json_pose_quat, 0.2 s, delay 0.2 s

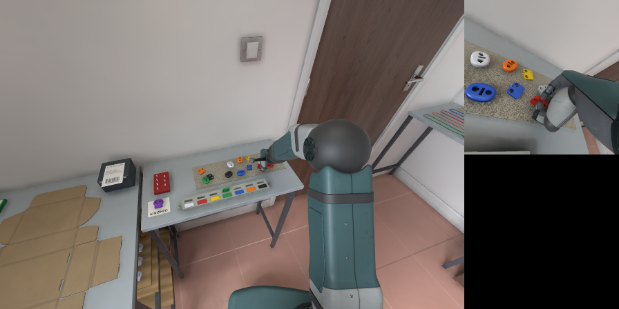R 647 121 10, 0 10 -99, 100 3 0, 0, tips 18 36 106, 19 54 108, 6 44 66. Base. Head 7 44. Camera 22 183 683, 71 9 -69, 12 -99 0
{"arm": {"position": [0.647, 0.121, 0.010], "rotation": [0.036, -0.694, -0.718, -0.037], "gripper": 0.000, "thumb": [0.018, 0.036, 0.106], "index": [0.019, 0.054, 0.108], "middle": [0.006, 0.044, 0.066]}, "base": [0.000, 0.000, 0.000], "head": [0.124, 0.767]}

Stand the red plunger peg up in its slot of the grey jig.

{"arm": {"position": [0.647, 0.121, 0.014], "rotation": [0.037, -0.694, -0.718, -0.038], "thumb": [0.019, 0.041, 0.104], "index": [0.020, 0.049, 0.106], "middle": [0.006, 0.044, 0.063]}}
